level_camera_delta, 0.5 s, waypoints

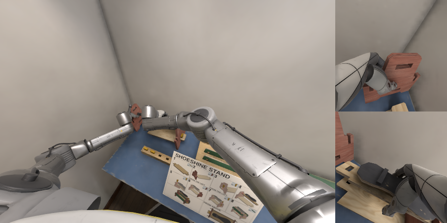R -54 669 546, 13 99 -6, 42 0 91, 82, tips 11 2 133, 25 100 136, 6 100 135, -11 100 131. L -259 688 626, 51 67 54, 86 -32 -40, 10, tips 16 -34 134, 25 -60 136, 7 -61 135, -11 -60 131. Base. Camera 804, 0 71 70, 100 0 0

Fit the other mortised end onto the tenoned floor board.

R500500500500499499473t503515500i500487500m500486500r500486500 L500499500500501500490t500479493i497512495m499505498r500504498 B500500501
